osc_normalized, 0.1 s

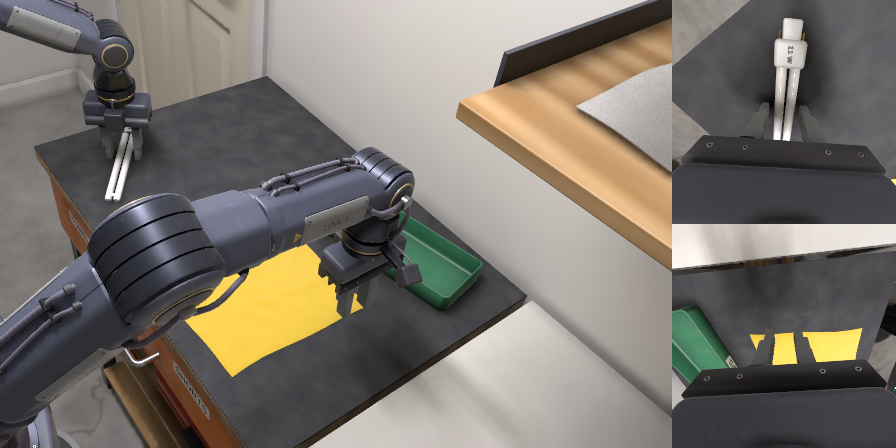R 554 -301 102, 0 0 -100, -100 5 0, 26. L 502 285 15, 0 0 -100, 79 -61 0, 41. Camera 76 -701 832, 53 50 -68, 75 -65 10

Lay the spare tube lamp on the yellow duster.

[0.000, 0.000, 0.000, 0.000, 0.000, 0.000, 0.53, 0.000, 0.000, 0.000, 0.000, 0.000, 0.000, 0.55]
